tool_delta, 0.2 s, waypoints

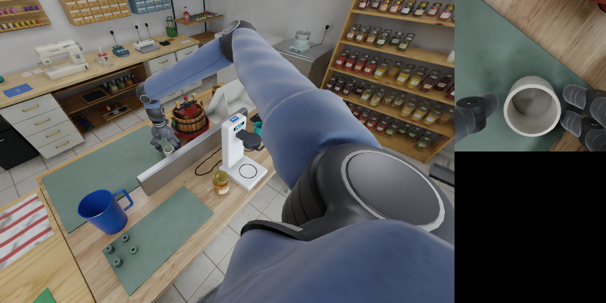R -326 763 738, 0 100 1, 99 0 -16, 68, tips 0 -46 176, 15 45 178, -15 44 178. Base. Head -47 46. Camera 805, 0 72 69, 100 0 0

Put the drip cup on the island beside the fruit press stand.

R500500500500500500490t500505500i500495500m500495500 B500500500 E500500
